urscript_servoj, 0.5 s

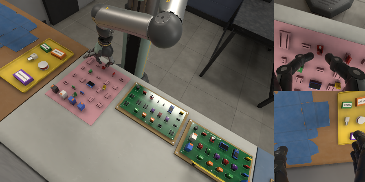R joints -34 137 23 90 -69 37 31, 536 -449 333, 0 0 -100, 0 100 0, 126, tips 0 -75 145, 23 74 147, 0 74 147, -23 74 147. L joints 83 26 -110 123 -69 -20 108, 353 67 49, 2 -8 -100, -23 97 -8, 21, tips 0 20 145, 23 -103 129, 0 -19 146, -23 -103 129. Torso joints 780. Base. Camera 795 484 728, -51 -21 -84, -56 82 13
servoj([-0.5882, 2.3838, 0.4010, 1.5720, -1.1984, 0.6484, 0.5330]) # right
rq_move(0) # right
set_thumb([0.000, -0.075, 0.145]) # right
set_index([0.023, 0.074, 0.147]) # right
set_middle([0.000, 0.074, 0.147]) # right
set_ring([-0.023, 0.074, 0.147]) # right
servoj([1.4468, 0.4452, -1.9203, 2.1480, -1.2066, -0.3419, 1.8821]) # left
rq_move(212) # left
set_thumb([0.000, 0.020, 0.145]) # left
set_index([0.023, -0.103, 0.129]) # left
set_middle([0.000, -0.019, 0.146]) # left
set_ring([-0.023, -0.103, 0.129]) # left
set_torso([0.780])
set_base([0.000, 0.000, 0.0000])

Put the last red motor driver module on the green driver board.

servoj([1.4007, 0.4376, -1.9434, 2.0989, -1.1729, -0.3796, 1.8253]) # left
rq_move(213) # left
set_index([0.023, -0.102, 0.129]) # left
set_middle([0.000, -0.018, 0.146]) # left
set_base([0.000, 0.000, -0.0004])
